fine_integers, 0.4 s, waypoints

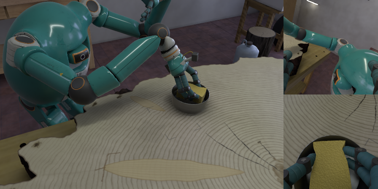R 700 -130 1045, 63 -6 -77, -10 -99 0, 44, tips 0 -31 146, 12 29 147, -12 30 147. L 357 122 1212, -40 -91 -7, -87 36 34, 126, tips 0 75 145, 12 -74 147, -12 -74 147. Camera 769 -840 1583, -28 73 -63, 93 36 0
70037,-12978,104481,29263,-1508,10445,4390,0,-3133,14559,1152,2892,14665,-1151,3041,14657,35693,12167,121156,11420,-12282,6175,12610,0,7516,14543,1151,-7410,14652,-1152,-7410,14652

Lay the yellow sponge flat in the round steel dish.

70077,-12983,101752,29258,-1506,10462,2613,0,-2433,14459,1152,2492,14565,-1151,2495,14642,35697,12167,121152,11419,-12281,6174,12610,0,7516,14544,1152,-7410,14652,-1151,-7410,14652
